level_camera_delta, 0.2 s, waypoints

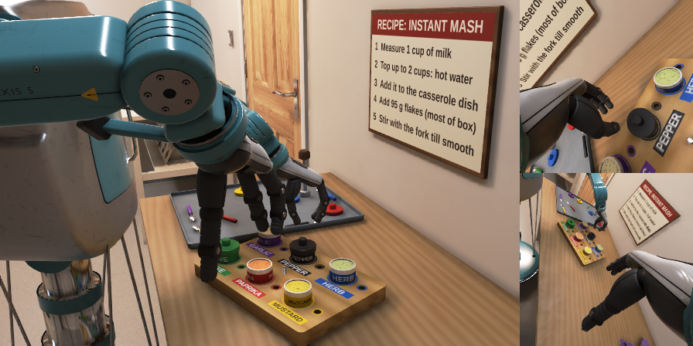R -30 228 471, 0 100 0, 48 0 88, 96, tips 15 -12 123, 21 106 124, 4 106 125. L 81 421 989, 2 100 0, -96 2 -29, 28, tips 15 -25 124, 24 -68 125, 6 -68 125. Base. Camera 530, -1 31 95, 100 5 0

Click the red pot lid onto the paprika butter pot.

R500500501500500500500t500500500i500500500m500500500 L519498558500500501501t500499500i500500500m500500500
